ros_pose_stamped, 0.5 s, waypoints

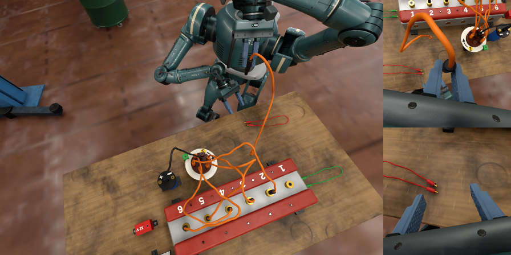R 283 117 922, 32 70 -64, 94 -34 9, 70. L 329 125 1267, 49 28 -83, 50 -86 0, 15. Base. Camera 784 215 1711, -34 -27 -90, -51 86 -7
right_pose: {position: {x: 0.2828, y: 0.1170, z: 0.9218}, orientation: {x: -0.730, y: -0.537, z: -0.369, w: 0.208}}
right_gripper: {position: 0.0698}
left_pose: {position: {x: 0.3293, y: 0.1245, z: 1.2669}, orientation: {x: -0.923, y: -0.249, z: -0.284, w: 0.075}}
left_gripper: {position: 0.0155}
base: {forward: 0.0000, left: 0.0000, turn_left: 0.000}

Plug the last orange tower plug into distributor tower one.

right_pose: {position: {x: 0.2827, y: 0.1170, z: 0.9218}, orientation: {x: -0.730, y: -0.537, z: -0.369, w: 0.208}}
left_pose: {position: {x: 0.3292, y: 0.1245, z: 1.2671}, orientation: {x: -0.923, y: -0.249, z: -0.285, w: 0.075}}
left_gripper: {position: 0.0003}
